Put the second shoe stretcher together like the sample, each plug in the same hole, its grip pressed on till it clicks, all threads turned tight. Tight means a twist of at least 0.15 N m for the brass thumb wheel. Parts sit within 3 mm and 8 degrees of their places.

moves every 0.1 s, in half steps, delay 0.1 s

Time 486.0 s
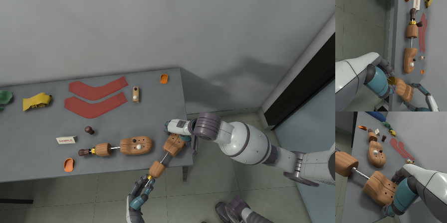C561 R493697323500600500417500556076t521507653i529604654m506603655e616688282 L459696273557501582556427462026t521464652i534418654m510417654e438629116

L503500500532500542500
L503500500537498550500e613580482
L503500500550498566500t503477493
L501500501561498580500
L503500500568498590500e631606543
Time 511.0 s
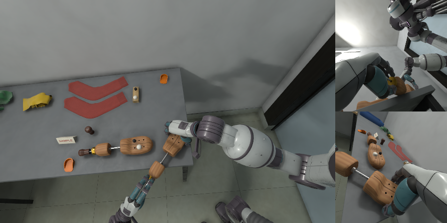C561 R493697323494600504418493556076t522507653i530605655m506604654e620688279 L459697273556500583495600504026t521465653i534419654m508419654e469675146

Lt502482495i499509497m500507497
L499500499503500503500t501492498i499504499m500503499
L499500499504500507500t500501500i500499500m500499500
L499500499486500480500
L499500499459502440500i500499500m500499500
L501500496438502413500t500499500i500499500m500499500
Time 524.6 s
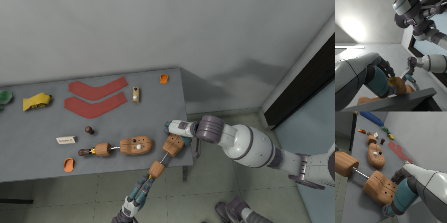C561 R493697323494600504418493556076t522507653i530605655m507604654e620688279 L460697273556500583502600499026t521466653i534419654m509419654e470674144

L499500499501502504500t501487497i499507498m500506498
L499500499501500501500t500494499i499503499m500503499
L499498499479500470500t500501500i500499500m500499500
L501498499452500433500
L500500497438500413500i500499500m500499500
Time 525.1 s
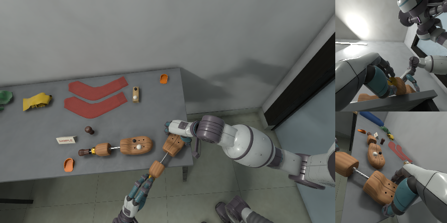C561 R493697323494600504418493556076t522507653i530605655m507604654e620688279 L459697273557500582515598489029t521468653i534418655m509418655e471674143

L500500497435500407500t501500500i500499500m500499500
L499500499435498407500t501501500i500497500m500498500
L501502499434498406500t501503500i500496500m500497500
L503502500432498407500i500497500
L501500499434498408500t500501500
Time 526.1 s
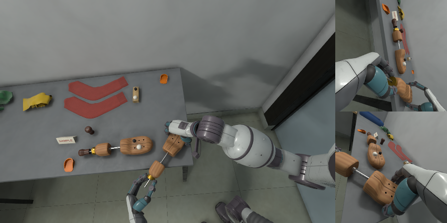C561 R493697323494600504418493557076t522507653i530605655m506604654e619688279 L459697273557499582569445452030t521467654i533417655m509417655e453641112

L499500499471500464500t501491498i500504499m500504498
L500500500493500493500t502481494i499508497m500508496
L501500501518502527500t503476492i498510496m500510495
L500500500536500551500t502479493i498510497m500509496
L499500499546498567500t502479494i498511497m500510496
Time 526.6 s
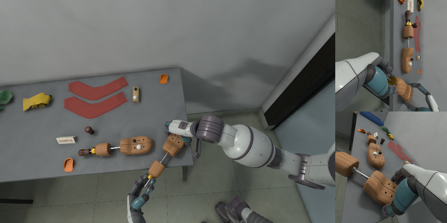C561 R493697323494600504418493557076t522507653i530605655m506604654e619688279 L460697273557500582562435456026t522465653i534418654m509419654e443633114

L499500499554498576500t502473491i498515496m499513495e612584492
L497500500558498580500t502472491i498516496m499514495
L499502499560500582500
L500502497546500562500i498515496
L500500497525500532500t502474491i498514496m500512495
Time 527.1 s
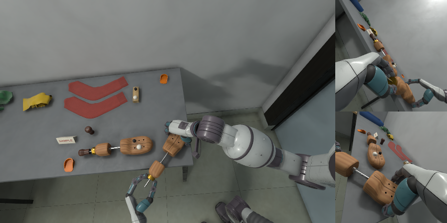C561 R493697323494600504418493556076t522507653i530605655m506604654e620688279 L460697273557501582581516444025t522465653i534418654m508420654e469655116

L499500499t502476492i498512496m500511496
Lt502477494i499512497m500510497
Lt501479494i499511497m500509497
L499500499514500520500
L497498500537500553500t501483495i498509497m500508497
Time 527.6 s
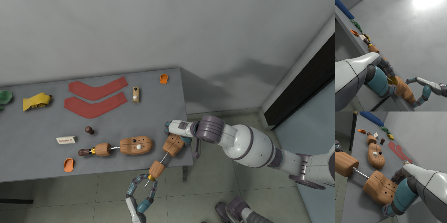C561 R493697323494600504418493556076t522507653i530605655m506604654e620688279 L460697273557500582579526445026t522465653i534418655m508419654e471657118

L497498500555500574500
L500500500561500583500i499509498e523564575
L500500500547500563500
L499500499524502530500t501481495
Lt499481495i498510497
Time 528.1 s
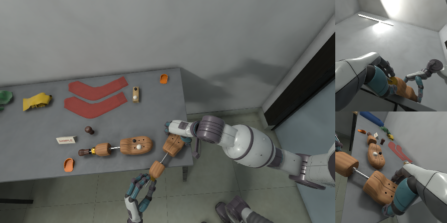C561 R493697323494600504418493556076t522507653i530605655m507604654e620688279 L460697273556500583550580466026t523465653i534418655m508420654e475669130

L500500500501502501500
L500500500501500501500t498482495
L499498499518500524500
L499498499543500562500
L499500501544500563500
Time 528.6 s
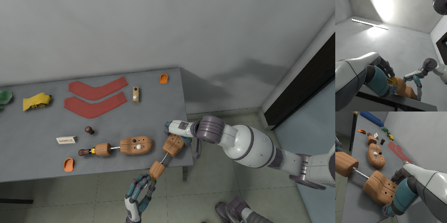C561 R493697322494600504418493556076t522507653i530605655m507604654e620688279 L460697273556500583532592478026t524465653i533418654m508420654e474672136

L497500500525500534500
L499500499
L499500499503502503500t494481494i499511497
L499500499
Lt495482495
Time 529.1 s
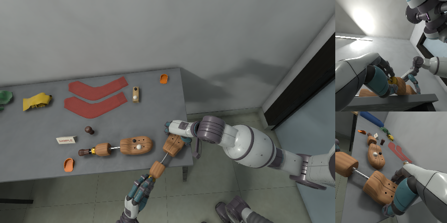C561 R493697323493600504418492556076t522507653i530605655m507604654e620688279 L460697273557500582518598488026t526465653i533417655m508421654e472674141

Lt497491498i500505499m500503499
L497500497t500501500i499500500m500501500
L496500496i500499500m500499500
Lt499501500
L489500486i500499500m500499500
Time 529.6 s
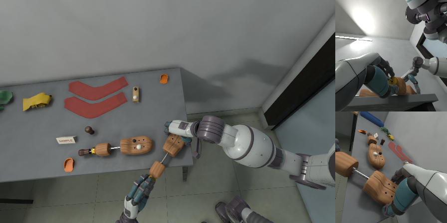C561 R493697323494600504417492556076t522507653i530605655m507604654e620688279 L459697273557500582518598488029t526467653i533416655m508420655e472673141

Rt503532497i499481498m500488499 L478498469t500501500i500499500m500498500
L457498450499500504500t500505500i500495500m500494500
L439496437497502506500t498508500i500492500m501490500
R501504501500500500500 L417488444491504511500t497509500i500492500m501490500
R501504501499500499500 L402478467483508520500t497506500m501493500
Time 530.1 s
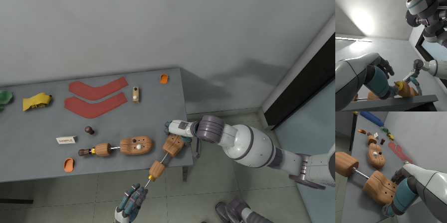C561 R493697323494600504417493556076t522507653i530605655m506604655e620688279 L449697261557503582515598486042t525473653i533410655m508412655e468669135

R500502503497500497500 L394468494478510527500t497503500i500499500
R499502501496500496500 L395466512477512531500
R499502501497500494500 L402466525477512531500e411446523
R500502500497502494500 L403464535477512531500
L409464544477510531500
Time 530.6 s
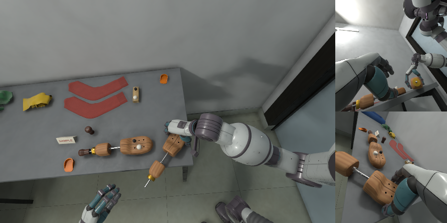C561 R493697323499600501417498556076t522507653i530605655m506604655e617688281 L421689263561535571486593466050t522477653i533407655m509407655e441652137

R501502501497500497500 L411464552477510531500
L417466561477510531500
L421466568475510532500
L428468575475510532500
L432468580475510532500
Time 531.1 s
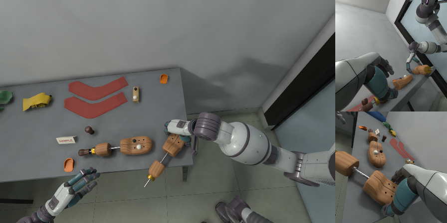C561 R493697323500600500417500556076t523507653i530605655m506604655e616688281 L401683276555561557462579452050t522477653i533407655m509407655e425643150

Rt500532497m500488498 L438470585477510531500
L442470590477510531500
L449474594475510532500
L452476597475510532500
L457478600475510532500
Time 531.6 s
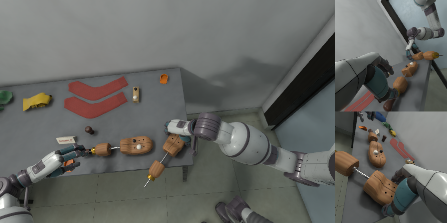C561 R493697323500600500417500556076t523507653i530605655m506604655e616688281 L383676300538586534437552442050t522477653i533407655m509407655e408631182

L463480603477510534500
L470484604477510534500
L477490609477510534500
L487498607477510531500
L497506606477510531500
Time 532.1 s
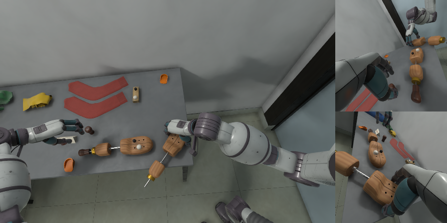C561 R493697323500600500417500556076t523507653i530605655m506604655e616688281 L374674325516598512421520442050t522477653i533407655m509407655e405618217

L509516586480508528500
L519522560485506522500
R500502500 L518522530491504514500
L511512511497502508500
L504504504
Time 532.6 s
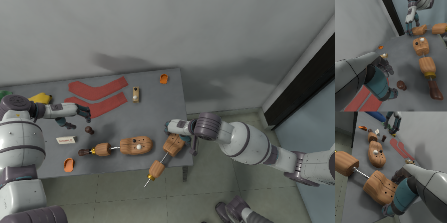C561 R493697323500600500417500556076t522507653i530605655m506604655e616688281 L376678339501600500417501445050t522477653i533407655m509407655e409612235

hold
hold
L500502500
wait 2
Rt499532497 L500504500t500498500i500501500
L503514494
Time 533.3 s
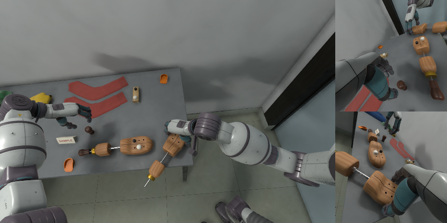C561 R493697323500600500417500556076t522507653i530605655m506604655e616688281 L376678339500600500417500445050t522477653i533407655m509407655e408613234

L507530490t500493499i500503499m500503499
L509550486t500498500i500502500m500502500
L509562486t500498500m500501500
L506560492499500499500t500493499i500504500m500503500
L503550497t500499500i500502500
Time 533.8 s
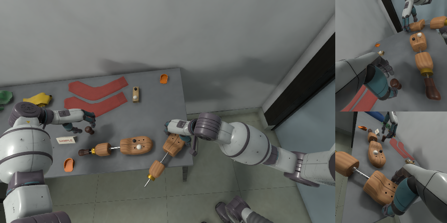C561 R493697323500600500418500557076t522507653i529605655m506604655e616688281 L378690336500600500417500445042t522472653i533410655m509409654e410618232

L501536501t500497500i500505500m500505500
L501530499t500498500i500505500m500504500
L500516500t500497500m500504500
L500506500t500497500i500505500m500504500
Lt500497500i500505500m500504500
